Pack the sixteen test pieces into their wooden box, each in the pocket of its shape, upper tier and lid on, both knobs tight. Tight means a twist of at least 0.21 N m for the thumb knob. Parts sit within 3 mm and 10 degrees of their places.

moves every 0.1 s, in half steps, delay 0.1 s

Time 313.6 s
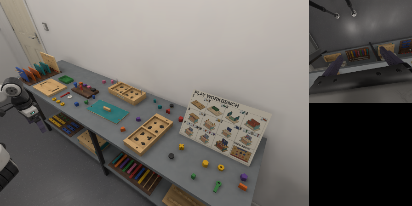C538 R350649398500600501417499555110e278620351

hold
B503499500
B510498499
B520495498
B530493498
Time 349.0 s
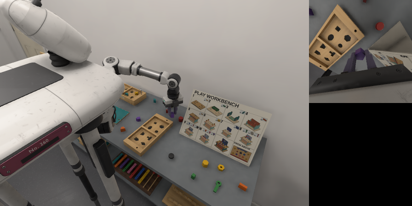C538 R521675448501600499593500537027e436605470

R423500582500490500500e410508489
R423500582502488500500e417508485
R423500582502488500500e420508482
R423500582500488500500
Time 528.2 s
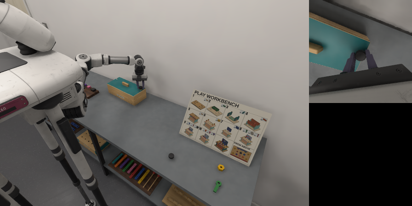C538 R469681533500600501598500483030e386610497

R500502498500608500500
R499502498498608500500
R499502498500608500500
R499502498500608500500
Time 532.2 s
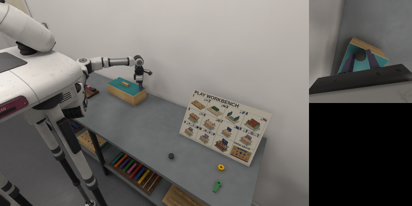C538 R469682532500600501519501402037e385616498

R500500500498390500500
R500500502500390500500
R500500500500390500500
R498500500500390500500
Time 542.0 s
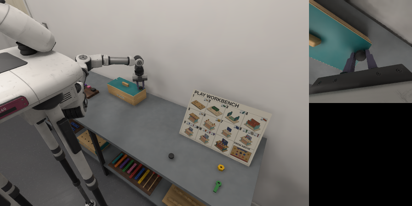C538 R469682532501600501600499491030e385612497

R500500500500610500500
R500500500500610500500
R500500500500610500500
R500500500500612500500
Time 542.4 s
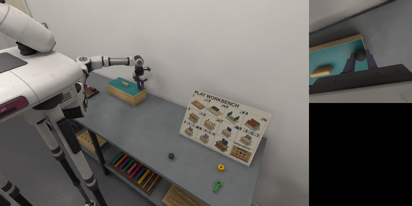C538 R469682532500600500569500427030e385615498

R500500500500612498500
R500500500500610498500
R500500500502610500500
R500500500502610500500
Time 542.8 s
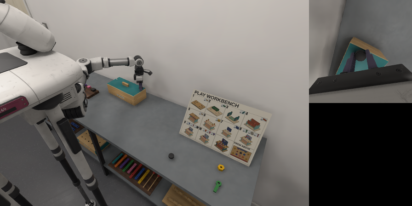C538 R469682532501600500482500402030e384618498

R500500500502610500500
R500500500500610498500
R500500500500612498500
R502500500502612499500
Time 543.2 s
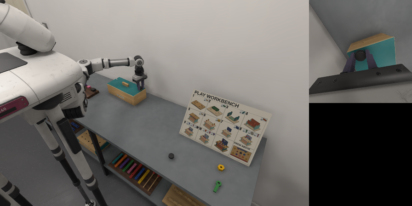C538 R469682532500600500421500438030e384620498

R502500500502610499500
R502500500500610498500
R502500500500610498500
R502500500500612498500
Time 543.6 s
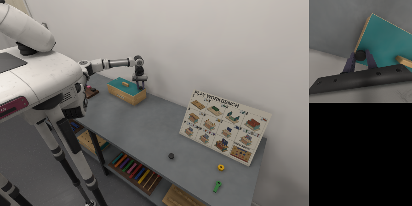C538 R469682532500600500401500516030e384621498

R502500500500606498500
R502500500500580498500
R502500500500550498514
R502500500500524498507
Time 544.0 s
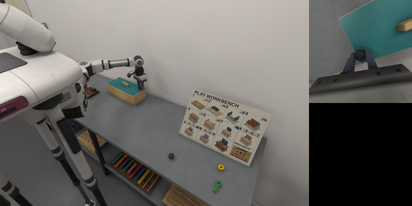C538 R468682532500600501441500581030e384623499

hold
hold
R500500500500492500500
R500500500500462500500
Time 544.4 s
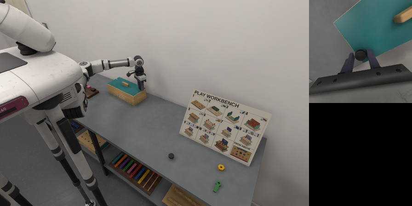C538 R469682532501600501447500585037e384623499

R500500500498430500500
R500500500498406500500
R500500500500394500500
R500500498500390500500
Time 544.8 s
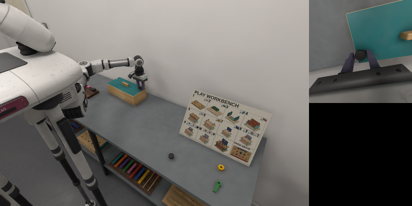C538 R469682533501600500415501552037e384622499

R500500498500390500500
R500500500500390500500
R500500500498390500500
R500500500498390500500
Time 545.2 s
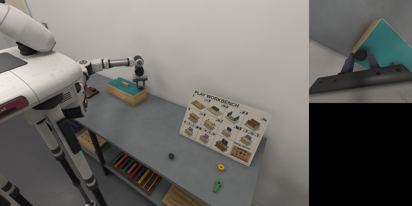C538 R469682532501600501404501472037e384620498

R500500502500390500500e500498500
R500500500500390500500
R500500500500390500500
R500500500500390500500
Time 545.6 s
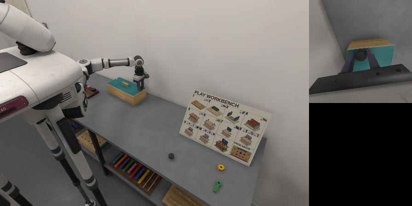C538 R469682532501600501455501411037e384619498

R500498500500390500500
R498500500500390500500
R498500500498388500500
R500500500498388500500
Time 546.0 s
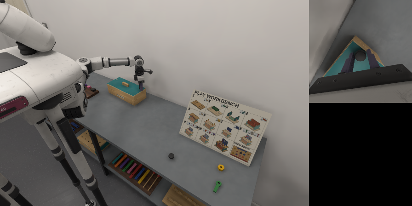C538 R469682532500600501545500411037e385616498

R500500502500390500500
R500500500500390500500
R500500500500390500500
R500500500500390500500
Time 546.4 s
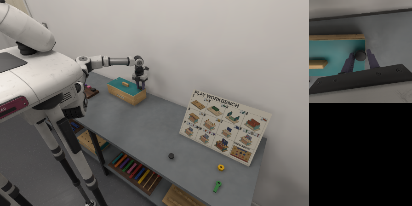C538 R469682532501600500593499464037e385613497

R500500500500390500500
R500500500500390500500
R498500500500394500500
R500500500498420500500
